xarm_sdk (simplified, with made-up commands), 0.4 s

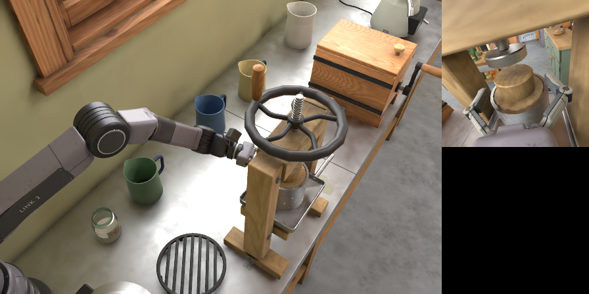R 586 -350 262, 25 -96 -7, -97 -25 -1, 92. Camera 46 -582 1005, 52 39 -76, 59 -81 -2
arm.set_servo_cartesian([586.3, -350.3, 261.6, -173.7, -85.9, -81.6])
arm.set_gripper_position(848)

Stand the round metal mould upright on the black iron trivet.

arm.set_servo_cartesian([591.3, -368.4, 260.9, -173.7, -85.9, -81.6])
arm.set_gripper_position(393)
